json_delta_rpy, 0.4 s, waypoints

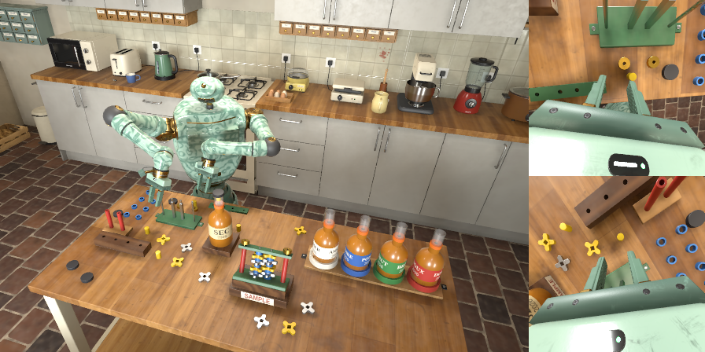R 506 -346 153, 21 -34 -92, -83 -55 1, 38. L 414 -117 112, 24 -30 -92, -78 -63 0, 38. Base. Camera 1839 -322 1106, -79 29 -54, 33 94 2

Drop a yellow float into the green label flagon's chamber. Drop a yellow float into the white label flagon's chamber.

{"right": {"position": {"x": 9.3, "y": -20.0, "z": -46.4}, "rotation": {"roll": -0.1, "pitch": -0.3, "yaw": -15.7}}, "left": {"position": {"x": -37.5, "y": -24.5, "z": -31.7}, "rotation": {"roll": -0.4, "pitch": 0.5, "yaw": -5.1}}, "base": {"forward": 0.1, "left": -0.1, "turn_left": 0.0}}
